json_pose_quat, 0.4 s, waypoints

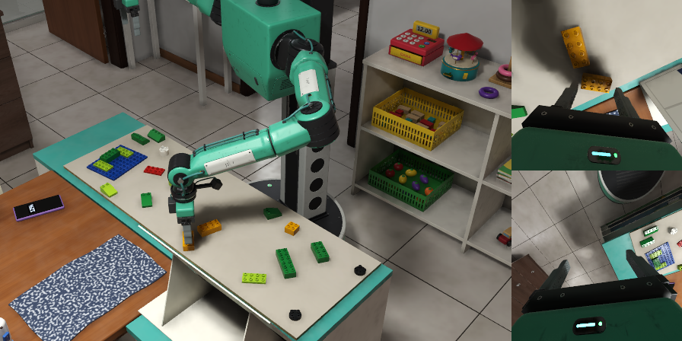R 404 -373 325, -1 0 -100, 0 100 0, 110. L 591 452 60, 0 1 -100, 41 91 1, 70. Base. Camera 1081 1679 1224, -40 -70 -59, -86 51 -1
{"right": {"position": [0.404, -0.373, 0.325], "rotation": [0.006, 0.000, -1.000, -0.001], "gripper": 0.110}, "left": {"position": [0.591, 0.452, 0.060], "rotation": [0.001, -0.208, -0.978, -0.003], "gripper": 0.070}, "base": [0.000, 0.000, 0.000]}

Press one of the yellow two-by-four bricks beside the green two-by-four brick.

{"right": {"position": [0.403, -0.373, 0.325], "rotation": [0.001, 0.000, -1.000, 0.000]}, "left": {"position": [0.592, 0.449, 0.061], "rotation": [0.001, -0.209, -0.978, -0.004]}}
